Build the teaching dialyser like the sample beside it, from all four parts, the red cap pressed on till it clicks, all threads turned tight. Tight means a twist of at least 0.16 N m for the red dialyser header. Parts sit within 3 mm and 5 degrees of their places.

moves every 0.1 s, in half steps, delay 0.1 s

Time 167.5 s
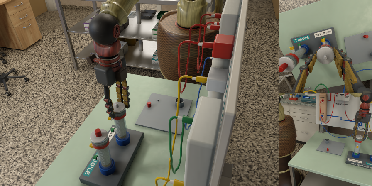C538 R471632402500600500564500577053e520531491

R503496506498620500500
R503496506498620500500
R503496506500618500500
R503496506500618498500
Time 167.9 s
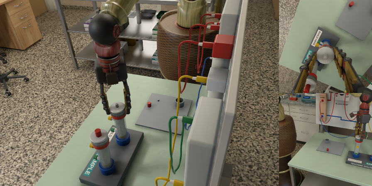C538 R471632402500600500600500504053e520531491

R503496506500620498500
R505496506498620498500
R505496506498618498500
R505496506498618498500
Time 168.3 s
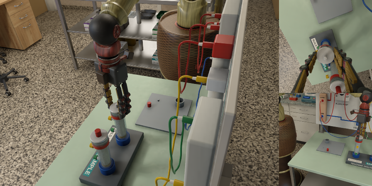C538 R471632402499600500577501437053e520531491

R505496506500618498500
R504496504498620498500
R504496504498620498500
R504496504498618498500
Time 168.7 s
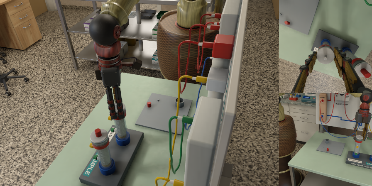C538 R471632402499600501495501400053e520531490

R504496504496616498500
R504496504496604498500
R504496504498588500500
R504496504498574500500
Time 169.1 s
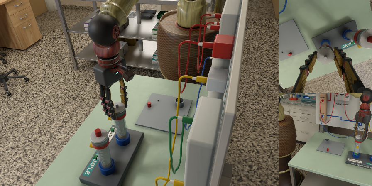C538 R471632402500600501427501431053e519531490

R504496504498564500500
R504496504498556500500
R504496504498548500500
R504496504500540500500
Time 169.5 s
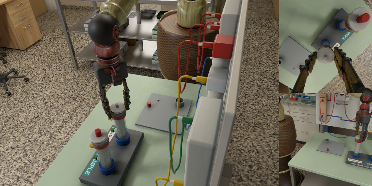C538 R471632402500600500405501468053e519531490

R502496504500534500500
R503496506500526500500
R503496506500520500500
hold
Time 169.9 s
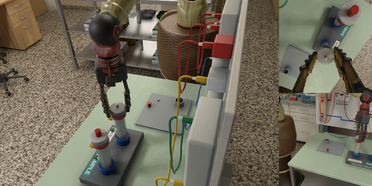C538 R471632401500600500401500487053e520531491

R505496506502506500505
hold
R502496504500502500500
hold
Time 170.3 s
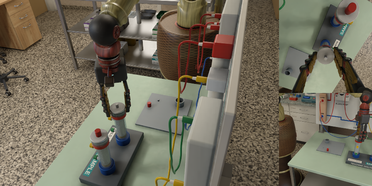C538 R471632402500600500400500491052e520531490

hold
hold
hold
R502496504500500500510
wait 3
R502496504
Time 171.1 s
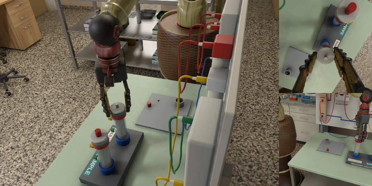C538 R471632402500600500400500491056e520531490

hold
R502478504
R502448502
R505424508500500500474
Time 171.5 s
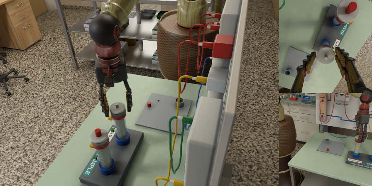C538 R471632402500600501400500491063e520531491

R510424519
R520446542
R535476569
R545506592
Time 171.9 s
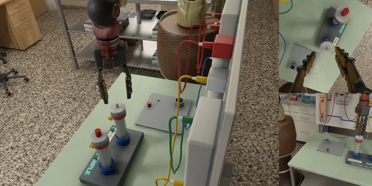C538 R473619405500600500400500491062e522523495

R550526599
R548540598
R548550594
R545558590
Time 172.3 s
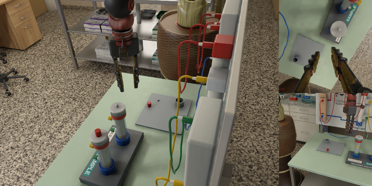C538 R482623424500600500400500491036e529510508

R543564586
R540570582
R540576576
R535582571
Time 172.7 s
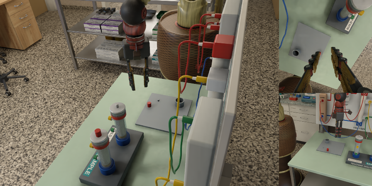C538 R491637441500600500400500491037e532505515

R532590561
R525590548
R518586534
R510568519
